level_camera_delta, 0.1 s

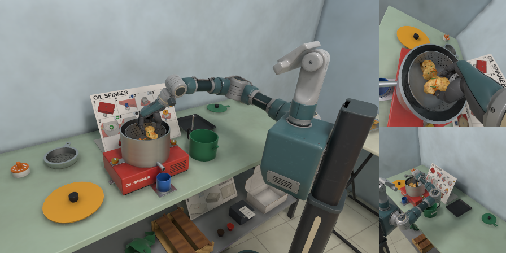R -138 521 936, 0 100 0, -100 0 -9, 26, tips 15 22 125, 24 64 126, 6 63 125, -10 41 65, -22 39 59. Base. Camera 1488, 3 46 89, 100 -6 0

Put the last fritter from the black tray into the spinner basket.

R500513501500500500496t500503500i500498500m501501500r500500500l501500499 B500500500
